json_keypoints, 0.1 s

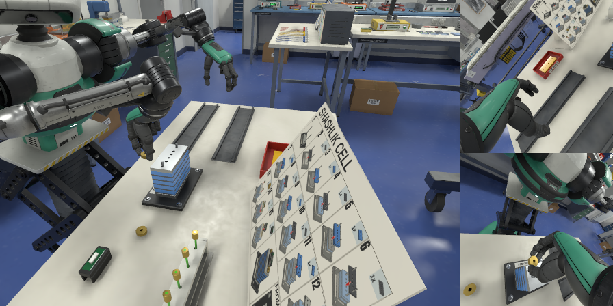R 396 -79 147, 0 0 -100, -87 49 0, 17, tips 15 29 124, 24 61 125, 6 60 125, -10 42 56, -22 41 52. L 415 321 182, 0 0 -100, -98 21 0, 77, tips 15 -1 124, 24 -93 125, 7 -93 126, -10 -40 66, -22 -39 59. Base. Camera 777 -516 496, -30 78 -54, 93 36 0
{"right": {"points": [395.9, -79.6, 266.5, 411.8, -88.0, 146.5, 379.6, -70.1, 146.6], "thumb": [15.1, 28.9, 124.3], "index": [23.9, 61.2, 125.4], "middle": [6.1, 60.3, 125.3], "ring": [-10.3, 42.0, 56.3], "little": [-21.7, 41.3, 51.6]}, "left": {"points": [415.0, 321.8, 302.4, 367.3, 331.5, 182.5, 461.9, 311.2, 182.3], "thumb": [14.9, -0.9, 124.4], "index": [24.1, -92.5, 125.3], "middle": [6.7, -92.6, 125.6], "ring": [-9.8, -40.5, 65.6], "little": [-21.6, -38.8, 59.4]}, "base": [0.0, 0.0, 0.000]}

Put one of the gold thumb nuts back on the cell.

{"right": {"points": [403.3, -45.2, 267.2, 413.4, -48.3, 147.2, 392.6, -41.1, 147.2], "thumb": [15.9, 40.3, 121.5], "index": [22.6, 55.5, 123.6], "middle": [6.5, 54.7, 123.3], "ring": [-10.5, 42.2, 55.9], "little": [-21.0, 40.4, 52.4]}, "left": {"points": [415.0, 322.1, 302.4, 367.2, 331.8, 182.5, 462.0, 311.4, 182.3], "thumb": [15.0, -0.3, 124.4], "index": [24.1, -92.7, 125.3], "middle": [6.7, -92.8, 125.6], "ring": [-9.9, -40.8, 64.9], "little": [-21.4, -38.8, 59.4]}, "base": [-0.1, 0.0, 0.000]}
